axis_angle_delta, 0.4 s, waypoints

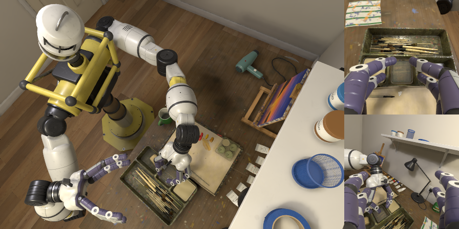R 601 -485 1207, 90 42 -7, 43 -86 28, 202, tips 29 -117 235, 29 116 235, -29 116 235, -29 -116 235. L 711 -360 895, -18 -53 -83, -95 32 0, 35, tips 29 33 231, 29 -28 229, -29 -65 235, -29 65 234. Camera 891 -404 2075, -22 29 -93, 93 36 -11

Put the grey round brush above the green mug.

right position: -0.2 0.0 9.9; rotation: -0.96 -0.25 -0.12 0.1
left position: -0.1 0.1 10.0; rotation: 0.28 -0.89 -0.36 0.1; gripper: 3.6; thumb: 0.0 0.0 0.0; index: 0.0 0.0 0.0; middle: 0.0 0.0 0.0; ring: 0.0 0.0 0.0
